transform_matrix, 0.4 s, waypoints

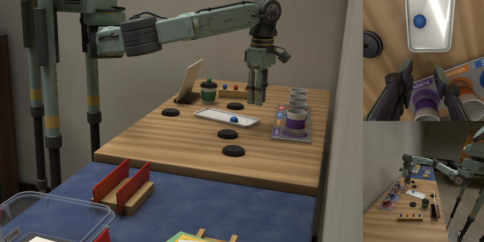R 737 -45 95, 1 0 -100, 34 94 0, 31. Base. Camera 917 -1405 445, -28 91 -30, 95 30 3
matrix: -0.940 0.340 0.008 0.737 0.340 0.940 -0.005 -0.045 -0.009 -0.002 -1.000 0.095; gripper: 0.031
base: 0.000 0.000 0.000

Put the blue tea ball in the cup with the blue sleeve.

matrix: -0.942 0.336 0.001 0.669 0.336 0.942 0.003 -0.025 0.000 0.003 -1.000 0.062
